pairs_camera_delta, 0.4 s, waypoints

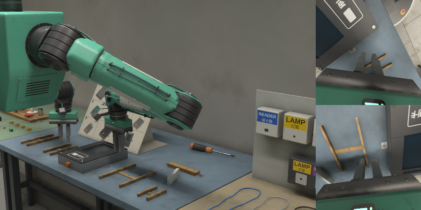R -147 164 1662, 1 97 25, -71 -17 68, 18. L -384 143 1804, -1 97 24, -100 -1 1, 17. Base. Camera 638, 0 -97 -23

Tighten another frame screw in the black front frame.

R: position x=-100 y=+5 z=-19 rotation rx=-0.8 ry=-32.4 rz=-8.0 | L: position x=+0 y=-14 z=+58 rotation rx=+0.4 ry=-49.0 rz=-12.4 | base forward=+0 left=-1 turn_left=+0.0
